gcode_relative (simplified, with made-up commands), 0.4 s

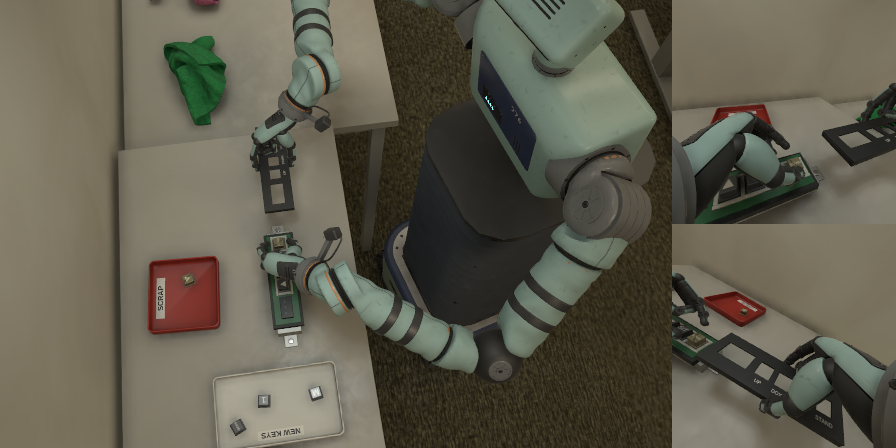R 492 -146 81, 9 37 -92, 97 -25 0, 33, tips 12 9 104, 13 71 105, 5 38 53. L 543 6 67, -18 -72 -67, -97 25 0, 18, tips 13 -18 104, 13 -60 105, 6 -37 62. Camera 627 492 1239, -15 -38 -91, -92 39 0

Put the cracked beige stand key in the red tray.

T1 G91 G1 X0.0 Y0.0 Z0.0 A0.0 B0.0 C0.0 S17.9
T2 G91 G1 X-1.8 Y-6.6 Z-17.6 A0.1 B0.0 C-0.2 S17.3
